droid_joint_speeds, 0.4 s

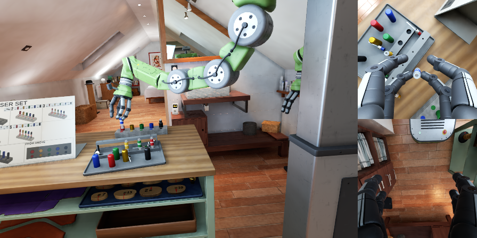R joints -9 -57 95 80 108 162 26, 357 -155 127, 0 0 -100, 0 100 0, 126, tips 18 -74 147, 18 74 147, -18 74 147, -18 -74 147. L joints 54 36 34 41 26 -135 -146, 346 726 160, -29 28 -92, 70 71 0, 34, tips 18 25 146, 18 -25 146, -18 -14 148, -18 13 147. Torso joints 726. Base. Camera -585 448 369, 97 -1 -25, -3 -100 -7

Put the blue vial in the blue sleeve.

[0.00, 0.00, 0.01, 0.00, 0.00, 0.00, 0.00, 0.00, 0.000, 0.000, 0.000, 0.000, 0.000, 0.000, 0.000, 0.000, 0.000, 0.000, 0.000, 0.000, -0.46, 0.12, -0.02, -0.09, 0.01, -0.04, 0.10, 0.73, 0.000, 0.000, 0.000, 0.000, 0.000, 0.000, 0.000, 0.000, 0.000, 0.000, 0.000, 0.000, -0.001, 0.000, 0.000, 0.000]
